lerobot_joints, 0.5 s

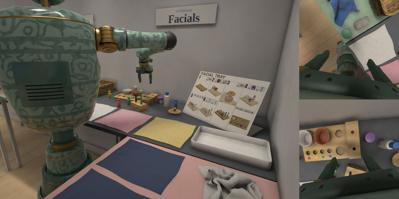R joints 67 93 -78 113 95 -79 83, 380 -511 171, 20 -13 -97, -59 -81 -1, 72. L joints 96 25 -94 122 121 -104 130, 344 59 227, 0 0 -100, 0 -100 0, 110. Torso joints 374. Base. Camera -855 -193 448, 91 -26 -31, -27 -96 1
{"right_j1.pos": 66.8, "right_j2.pos": 92.5, "right_j3.pos": -77.7, "right_j4.pos": 112.5, "right_j5.pos": 95.3, "right_j6.pos": -79.3, "right_j7.pos": 83.4, "right_grip.pos": 65, "left_j1.pos": 95.9, "left_j2.pos": 25.2, "left_j3.pos": -94.3, "left_j4.pos": 121.9, "left_j5.pos": 121.2, "left_j6.pos": -104.3, "left_j7.pos": 129.5, "left_grip.pos": 100, "t1.pos": 374.3, "forward.pos": 0.0, "left.pos": 0.0, "turn_left.pos": 0.0}

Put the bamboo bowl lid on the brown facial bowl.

{"right_j1.pos": 68.3, "right_j2.pos": 107.9, "right_j3.pos": -85.6, "right_j4.pos": 117.7, "right_j5.pos": 96.2, "right_j6.pos": -73.0, "right_j7.pos": 86.5, "right_grip.pos": 56, "left_j1.pos": 95.8, "left_j2.pos": 25.2, "left_j3.pos": -94.3, "left_j4.pos": 121.8, "left_j5.pos": 121.0, "left_j6.pos": -104.3, "left_j7.pos": 129.5, "left_grip.pos": 100, "t1.pos": 375.3, "forward.pos": 0.0, "left.pos": -0.2, "turn_left.pos": 0.0}
